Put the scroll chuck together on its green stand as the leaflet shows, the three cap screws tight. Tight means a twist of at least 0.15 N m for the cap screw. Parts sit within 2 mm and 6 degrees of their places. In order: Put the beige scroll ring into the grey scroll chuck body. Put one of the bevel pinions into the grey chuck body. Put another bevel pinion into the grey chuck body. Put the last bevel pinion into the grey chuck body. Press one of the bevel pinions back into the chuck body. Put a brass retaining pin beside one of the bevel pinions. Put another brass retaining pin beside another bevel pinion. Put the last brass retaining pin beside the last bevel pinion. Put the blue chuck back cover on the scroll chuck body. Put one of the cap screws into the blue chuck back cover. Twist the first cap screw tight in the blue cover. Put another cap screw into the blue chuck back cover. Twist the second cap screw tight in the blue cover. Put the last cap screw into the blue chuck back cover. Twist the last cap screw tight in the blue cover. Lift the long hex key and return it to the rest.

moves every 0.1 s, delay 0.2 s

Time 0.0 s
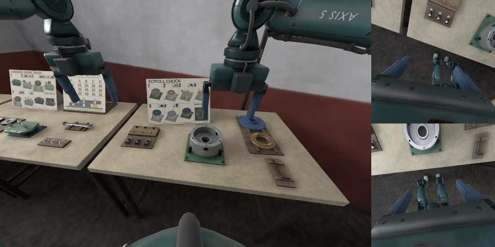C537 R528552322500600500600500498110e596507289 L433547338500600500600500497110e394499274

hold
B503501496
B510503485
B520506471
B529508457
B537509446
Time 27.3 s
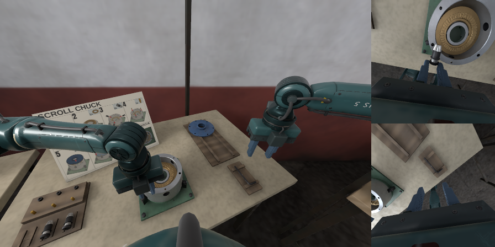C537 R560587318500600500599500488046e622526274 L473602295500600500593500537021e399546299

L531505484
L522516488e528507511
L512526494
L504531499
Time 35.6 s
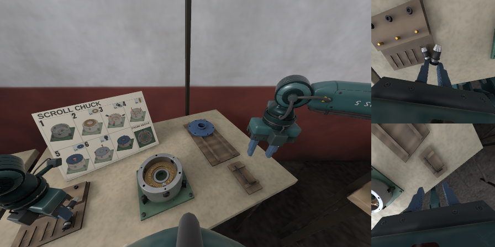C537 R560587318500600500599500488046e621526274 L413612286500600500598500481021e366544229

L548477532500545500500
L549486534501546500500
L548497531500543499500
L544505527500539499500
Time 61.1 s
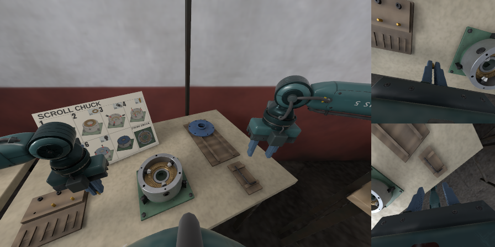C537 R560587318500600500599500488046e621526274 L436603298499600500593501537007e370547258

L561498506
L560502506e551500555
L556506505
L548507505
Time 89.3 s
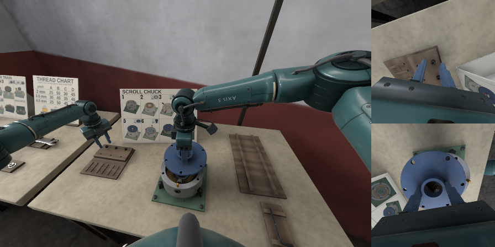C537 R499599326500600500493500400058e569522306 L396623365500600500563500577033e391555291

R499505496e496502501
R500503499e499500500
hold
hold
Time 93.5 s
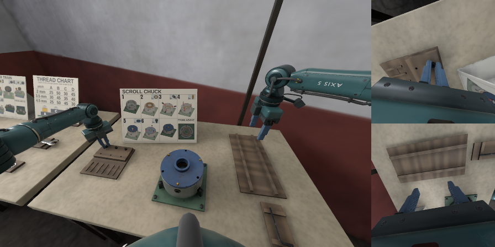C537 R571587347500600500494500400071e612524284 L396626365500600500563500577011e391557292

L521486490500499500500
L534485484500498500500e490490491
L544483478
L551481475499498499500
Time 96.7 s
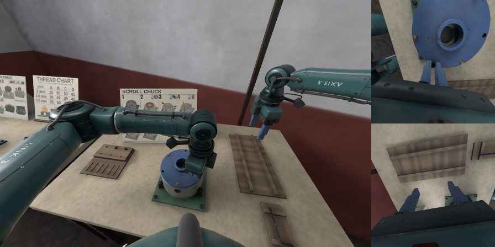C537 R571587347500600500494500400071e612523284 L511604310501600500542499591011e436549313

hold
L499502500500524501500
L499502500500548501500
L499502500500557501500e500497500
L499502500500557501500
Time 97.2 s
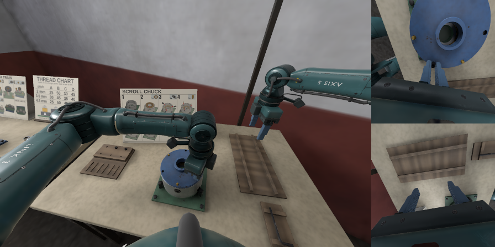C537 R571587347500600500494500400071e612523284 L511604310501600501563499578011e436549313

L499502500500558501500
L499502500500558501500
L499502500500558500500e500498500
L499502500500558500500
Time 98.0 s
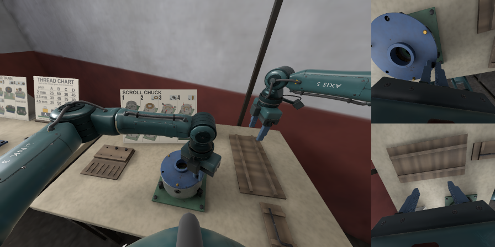C537 R571588347500600500494500400071e612523284 L511605310501600500574500433011e436549313

L498502500500557501500
L498502500501558501500
L498502501501558501500e500496500
L498502501500558501500
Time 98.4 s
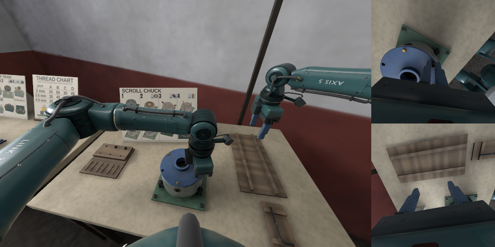C537 R571586347500600500494500400071e612522284 L511603310501600500487500401011e436545313

L498502501500558501500
L498502501501558501500
L498502501501558501500
L499502501501558501500e501497500
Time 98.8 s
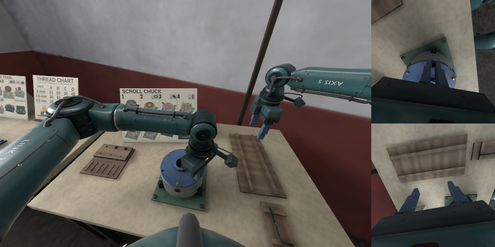C537 R571587347500600500494500400071e612523284 L511604310501600500416501446011e436546313

L499501501500558500500
L499500501500558500500
L499499501501557500500
L499498501501557500500e500496501
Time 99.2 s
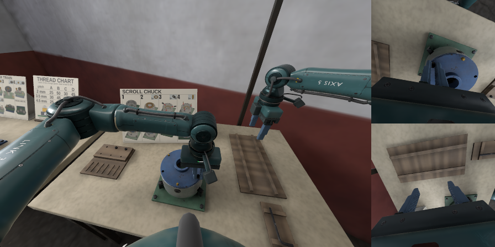C537 R571587347500600500494500400071e612523284 L511605310501600500405501530011e436546313

L499496501501557501500
L499495501501553501500
L499495501500533500500
L499495501500511500500
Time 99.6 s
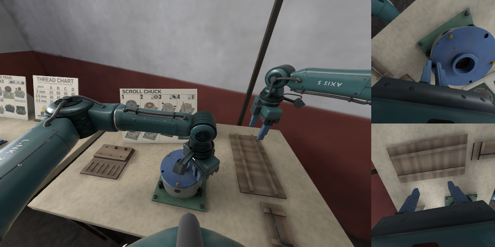C537 R571587347500600500494500400071e612523284 L511605310500600500452500587011e436545313

hold
L499495501501500500500
hold
L499495501500499500510
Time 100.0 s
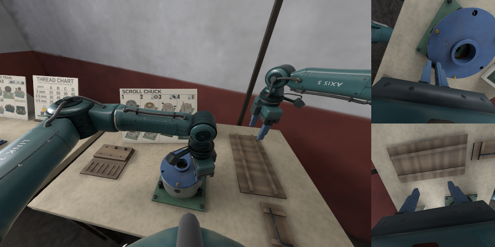C537 R571587347500600500494500400071e612523284 L511605310500600500479500598011e436546313

L499495501500499500509
hold
hold
L501501500500496501500
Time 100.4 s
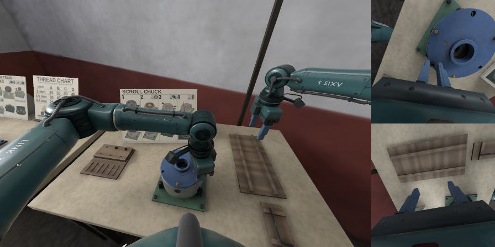C537 R571587347500600500494500400071e612523284 L511603310501600500479500598020e436545313

L501501500500476500500
L500501499500454500500e500499501
L499501500500444500500
L500501500500442500500
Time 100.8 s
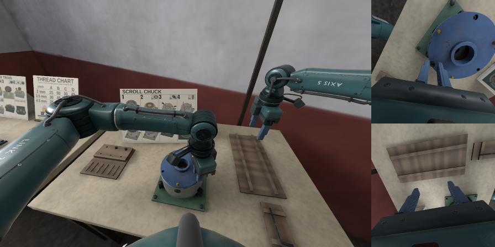C537 R571587347500600500494500400071e612523284 L511604310500600500455500589020e436545313

L500501500500441500500e500500501
L500501500500441500500
L500501500500442500500
L500501500500442500500e500499501
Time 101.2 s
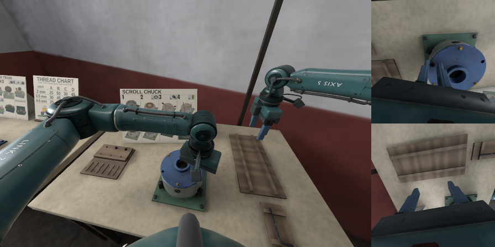C537 R571587347500600500494500400071e612523284 L511604310500600500402500522020e436545313

L500500500500442500500
L500500500500442500500
L500500500500441499500
L500500500500441499500
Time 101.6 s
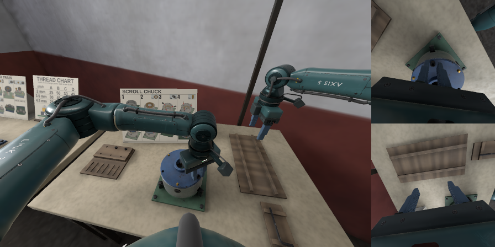C537 R571587347500600500494500400071e612523284 L511604310500600501415500448020e436545313

L500500500499442500500e500500500
L500500500499442500500
L500500500500442500500
Re500500499 L500500499500442500500e500499500
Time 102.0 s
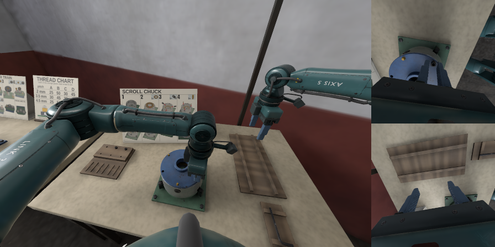C537 R571588347500600500494500400071e612523284 L511605310500600500498500400020e436547313

L500500500500442500500
L500500500500442500500
L500500500500441500500
L500500500500442499500e499500500
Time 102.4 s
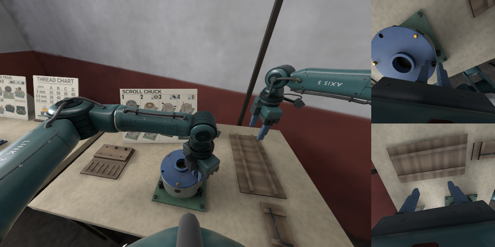C537 R571587347500600500494500400071e612523284 L511604310500600501568500426020e436546313

L500500500500442499500
L500500500499442500500
L500500500499442500500e500501500
L500500500500446500480
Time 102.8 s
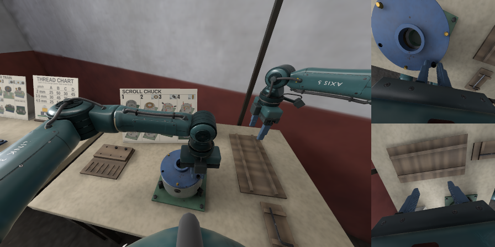C537 R571587347500600500494500400071e612523284 L511604310500600501599500517020e436547313

L500500500500467500500
L500500500500488500500
hold
hold
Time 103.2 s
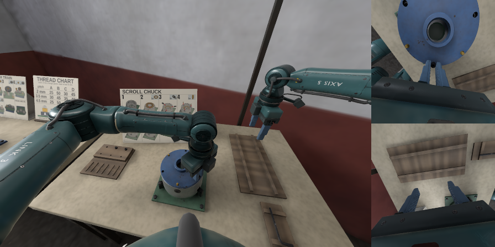C537 R571587347500600500494500400071e612523284 L511604310500600500571500571011e436548313

hold
L500500500500524500500
L500500500500549500500
L500500499500558500500e501497500
L499500499500558500500
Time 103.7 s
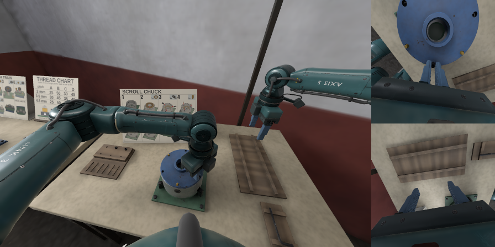C537 R571587347500600500494500400071e612523284 L511604310500600500579500561011e436548313

L499500499500558500500
L499500499500558500500
Re499500500 L499500499500558501500e500496500
Re500504500 L498500499500558501500
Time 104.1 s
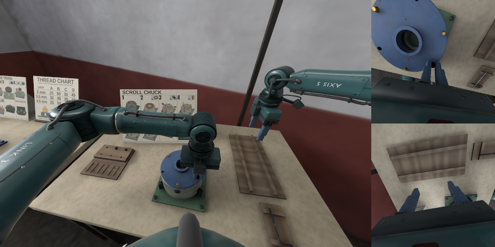C537 R571588347500600500494500400071e612523284 L511605310501600500595499468011e436548313

L498500500500558501500
L498500500500558501500
L498500500501558501500e501498500
L498500500501559501500
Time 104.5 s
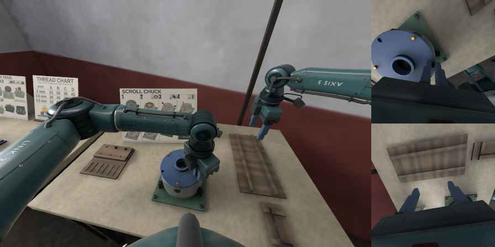C537 R571587347500600500494500400071e612523284 L512604310501600500545500411011e436546313

L497500501501558501500
L497500501500558501500e499498500
L498500501500558501500
L498500501501558501500
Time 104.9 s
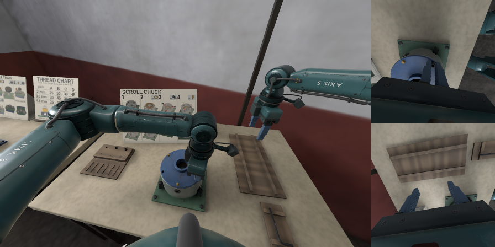C537 R571588347500600500494500400071e612523284 L512605310501600500459501409011e436547313

L498500502501558500500e499495501
L498499502501558500500
L498499502501558500500
L499499502501557501500
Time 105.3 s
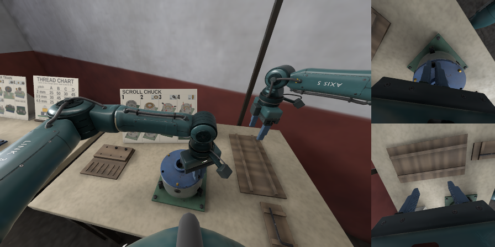C537 R571588347500600500494500400071e612523284 L511605310501600500403501474011e436546313

L499499502501557501500
L499499502501558500500
L499499502501559500500e499497500
L500499501501554500510
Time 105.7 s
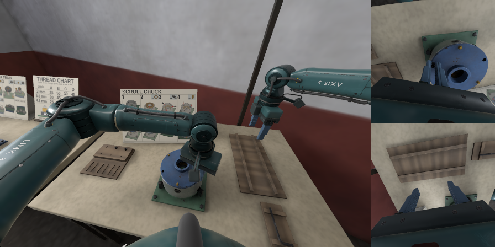C537 R571587347500600500494500400071e612523284 L511604310500600500418500558011e437546313

L500499501500533500500
L500499501500511500500
L500500501500502500500
L500500500
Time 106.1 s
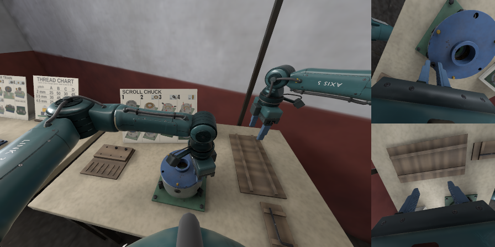C537 R571588347500600500494500400071e612523284 L511604310500600500478500597021e437545313

hold
hold
hold
L500500500500476500500
L500501500500451500500e500499501
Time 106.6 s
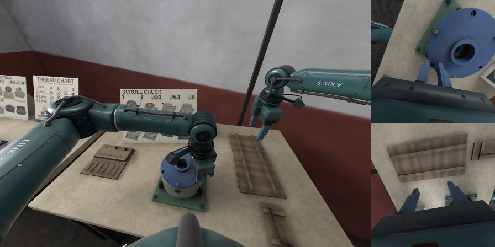C537 R571588347500600500494500400071e612523284 L511604310500600500479500598021e436545313

L500501500500443500500
L500500500500443500500
L500500500500442500500
L500500500500442500500e500498501
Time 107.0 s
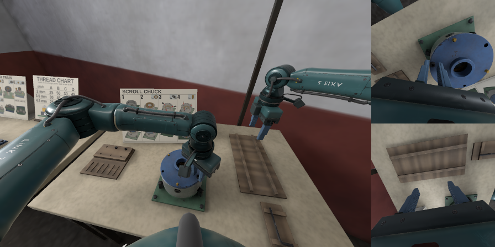C537 R571587347500600500494500400071e612523284 L511604310500600500416500554021e436546313

L500500500500442500500
L500500500500443500500
L500501500500443499500
L500500500500442500500e500501500
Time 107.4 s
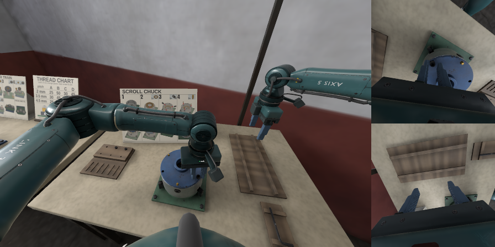C537 R571587347500600500494500400071e612523284 L511604310500600500405500470021e437546313

L500500500500442500500
L500500500500442500500e501500500
L500500500500443500500
L500500500500443500500
